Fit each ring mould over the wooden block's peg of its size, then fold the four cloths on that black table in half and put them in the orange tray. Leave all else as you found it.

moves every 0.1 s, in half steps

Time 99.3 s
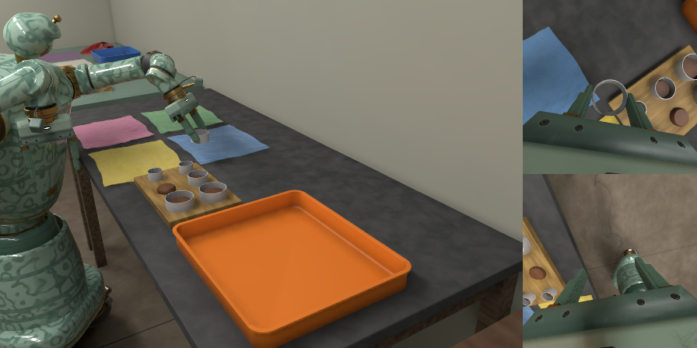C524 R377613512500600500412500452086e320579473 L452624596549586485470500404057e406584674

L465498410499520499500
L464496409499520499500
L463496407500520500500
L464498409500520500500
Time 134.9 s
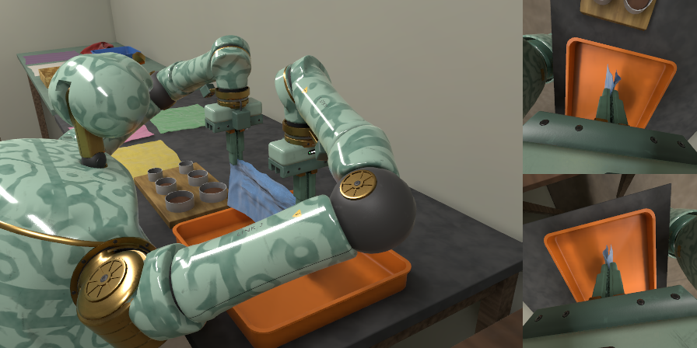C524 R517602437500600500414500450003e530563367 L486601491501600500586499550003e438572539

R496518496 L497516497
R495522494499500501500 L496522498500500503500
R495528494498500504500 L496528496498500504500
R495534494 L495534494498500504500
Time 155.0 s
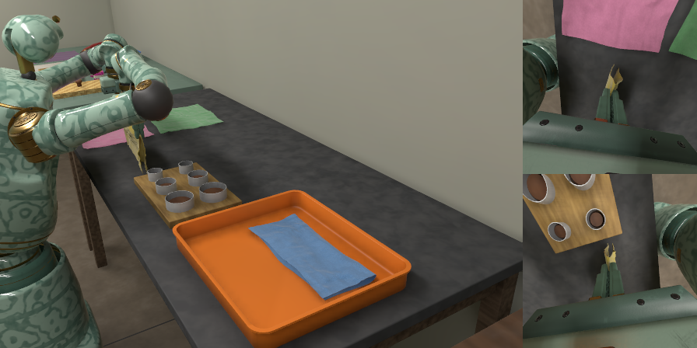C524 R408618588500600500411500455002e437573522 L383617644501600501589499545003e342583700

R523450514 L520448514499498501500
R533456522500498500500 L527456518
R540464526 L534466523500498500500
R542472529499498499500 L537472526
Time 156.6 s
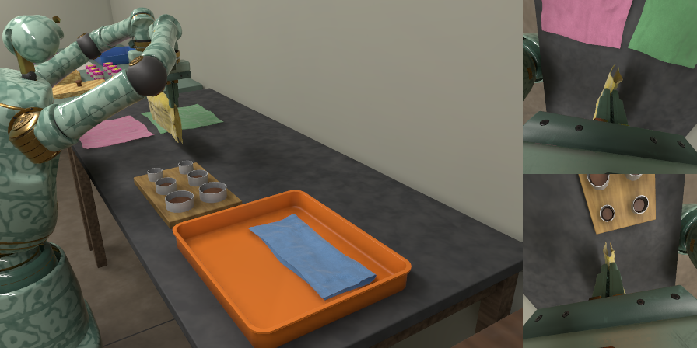C524 R433602604500600500413500451002e433562533 L405601658500600500587500549003e346569693

hold
hold
hold
hold
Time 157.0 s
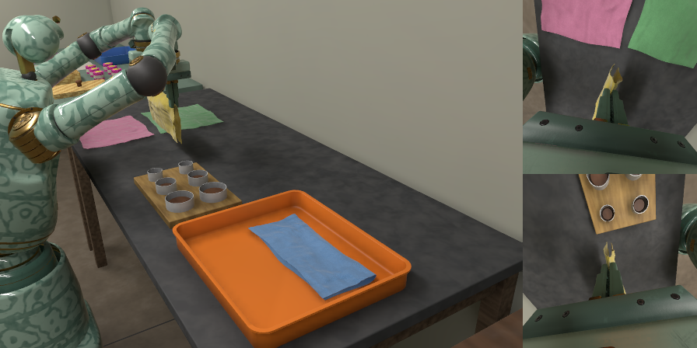C524 R433602604500600500413500451002e433562533 L405601658500600500587500549003e346569693

hold
hold
hold
hold
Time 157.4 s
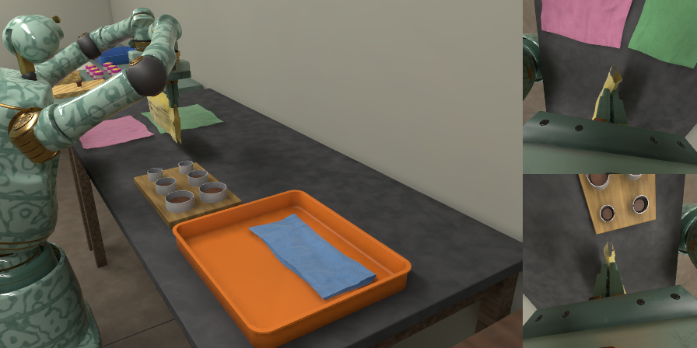C524 R433602604500600500413500451002e433562533 L405601658500600500587500549003e346569693

hold
hold
B500496500
B500490500
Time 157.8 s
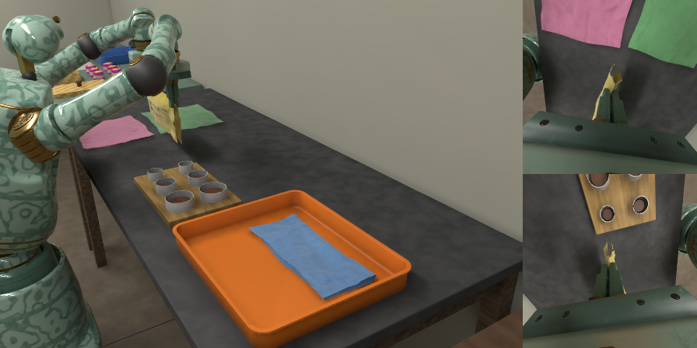C524 R433602604500600500413500451002e433562532 L405601658500600500587500549003e346569693

B499485500
B499479500
R499498499 B499473500
B499468500
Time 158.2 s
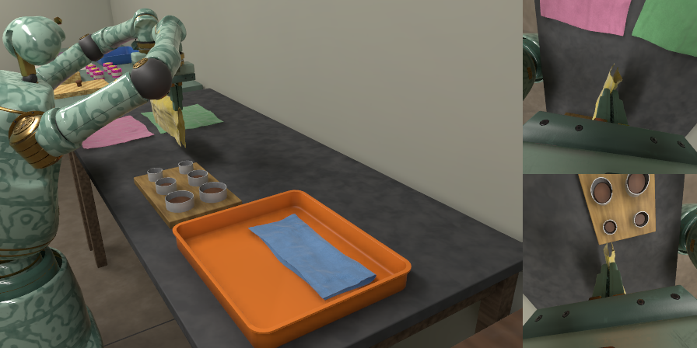C524 R438602594500600500413500451002e437562524 L410601648500600500587500549003e350569685

B499463500
B499459500
B498454500
B498449499
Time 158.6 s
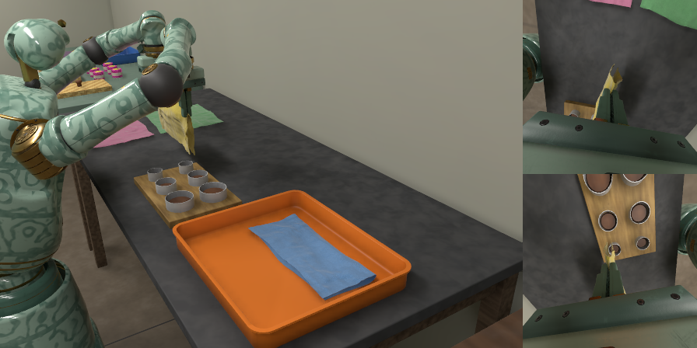C524 R446602580500600500413500451002e446562508 L418601634500600500587500549003e359569669

B498445499
B498442500
B498439500
L497498500 B497437500
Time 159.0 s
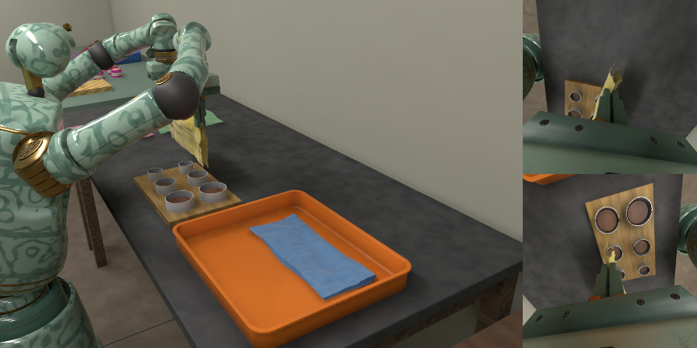C524 R460602554500600500413500451002e458562485 L432601608500600500587500549003e371569646

B497435500
B498432500
B498431499
B497430499
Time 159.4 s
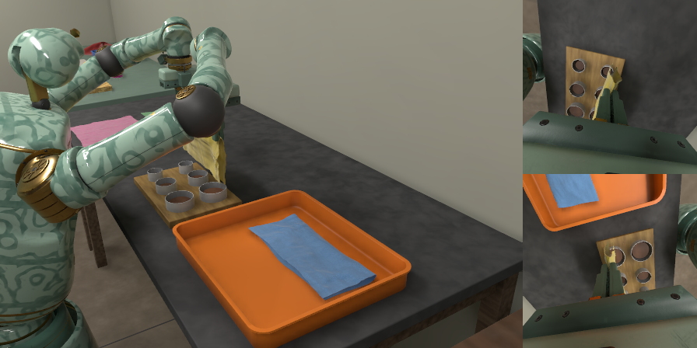C524 R474603527500600500413500451002e472562459 L446601581500600500587500549003e385569619

B497430500
B498430500
B498431500
B497433500
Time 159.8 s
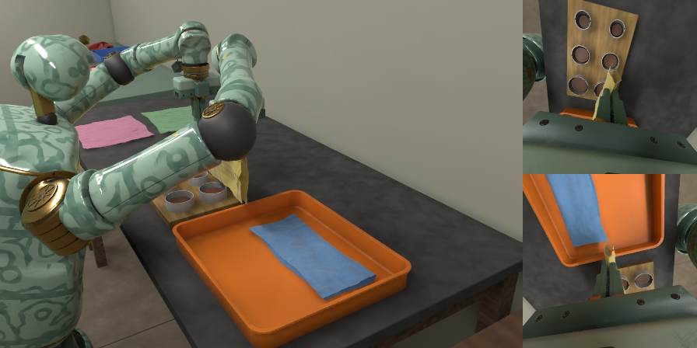C524 R489603499500600500413500451002e486562431 L460601554500600500587500549003e400569592

B497434500
B498436499
B498439499
B498442500
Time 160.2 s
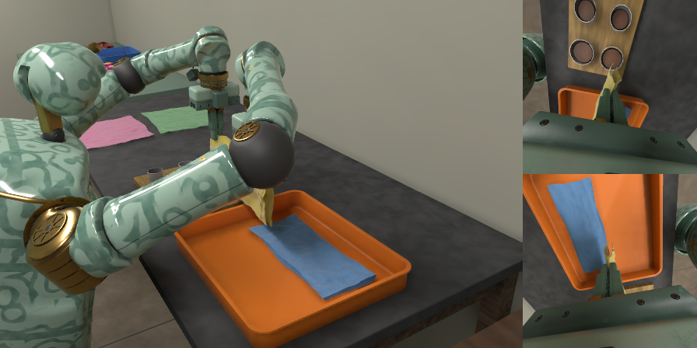C524 R502603474500600500413500451002e500562406 L473601529500600500587500549003e413569567

B498444500
B498448500
B498453500
B498458500
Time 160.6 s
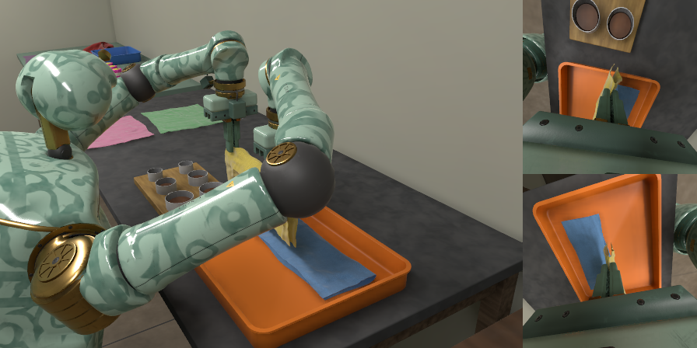C524 R512602455500600500413500451002e510562385 L484601509500600500587500549003e424569546

B499462500
B499467499
B499473499
B499478500
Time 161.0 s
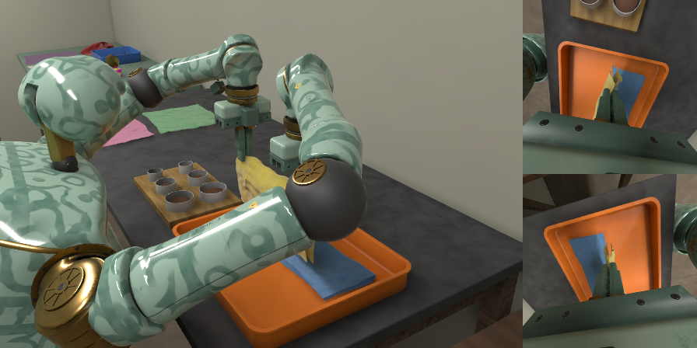C524 R519602442500600500413500451002e517562372 L490601496500600500587500549003e431569533

B499484501
B500490500
B500495499
hold
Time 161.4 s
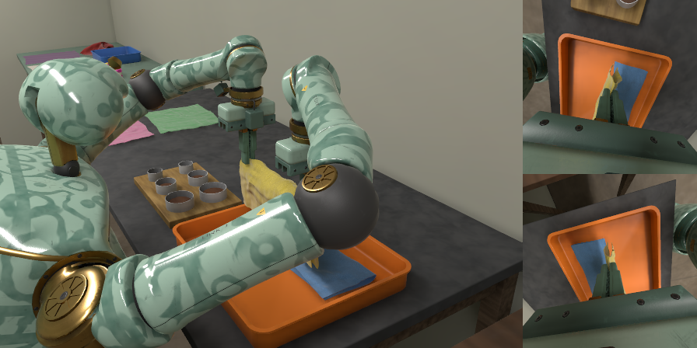C524 R520602439500600500413500451002e520562367 L492601493500600500587500549003e433569528

hold
hold
hold
hold
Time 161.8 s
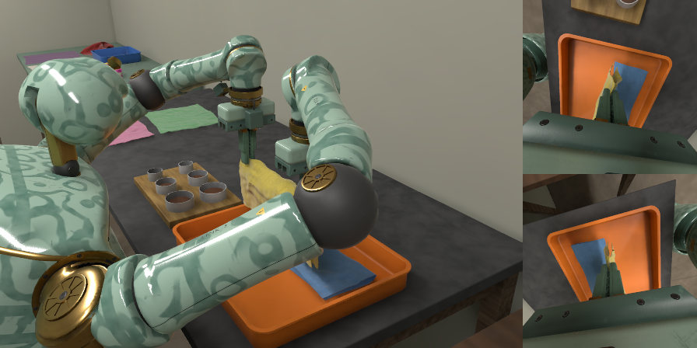C524 R520602439500600500413500451002e520562367 L492601493500600500587500549003e433569528

hold
hold
hold
hold
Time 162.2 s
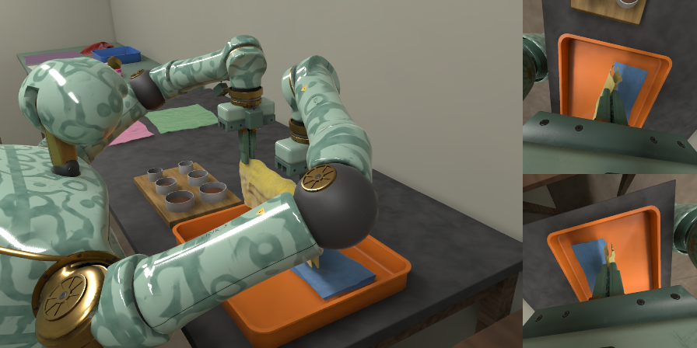C524 R520602439500600500413500451002e520562367 L492601493500600500587500549003e433569528

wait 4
R501504501 L501504501
R505508503 L505508503
R510514505501500499500 L510514505501500499500
R511518506502500496500 L511518506502500496500
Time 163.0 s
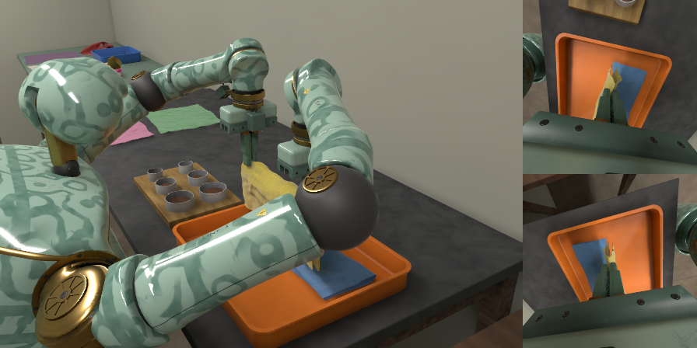C524 R522604440500600501413501451002e520563368 L493603494500600501587500549003e434570528

R515524508 L515522508502500496500
R518528511502498496500 L518528511502498496500
R522532513 L521534511502498496500
R522536513504500496500 L521536511503500495500
